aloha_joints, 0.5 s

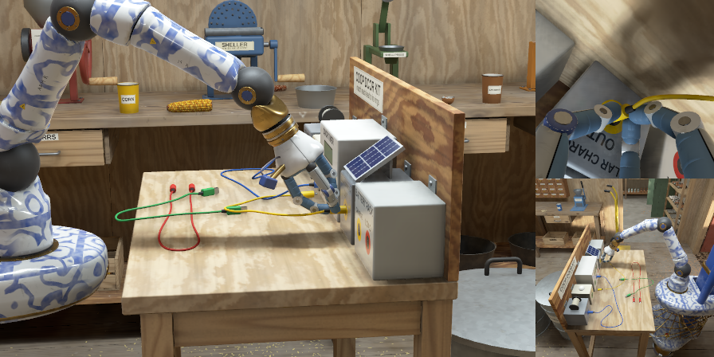R joints 40 28 21 94 3 29 -125, 633 -205 58, 54 -3 -84, -13 99 -11, 6, tips 0 -12 145, 8 8 144, -2 9 143. Torso joints 405. Base. Camera 305 -1695 474, 14 96 -23, 99 -15 -1
[0.700, 0.490, 0.371, 1.634, 0.051, 0.506, -2.187, 0.04, 0.000, -0.012, 0.145, 0.008, 0.008, 0.144, -0.002, 0.009, 0.143, 0.405, 0.000, 0.000, 0.000]

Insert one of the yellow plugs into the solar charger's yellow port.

[0.717, 0.478, 0.385, 1.655, 0.060, 0.492, -2.202, 0.00, 0.000, 0.004, 0.137, -0.008, -0.004, 0.133, 0.008, -0.005, 0.133, 0.405, 0.001, 0.000, 0.001]
